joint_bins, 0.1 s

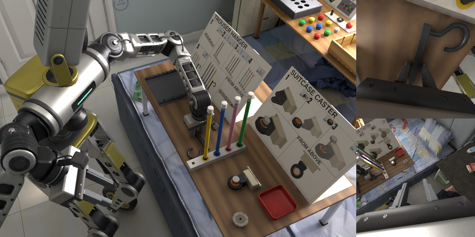R joints 85 70 -29 119 -78 103 23, 376 -278 760, 57 30 -77, 48 -88 1, 38. L joints 45 60 -66 107 -115 85 7, 373 294 314, -6 5 -100, -62 -78 0, 30. Torso joints 396. Base. Camera 681 -559 1455, -27 59 -76, 91 42 0

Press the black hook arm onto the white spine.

128 128 128 128 128 128 128 87 128 128 128 128 128 128 128 0 128 128 128 128
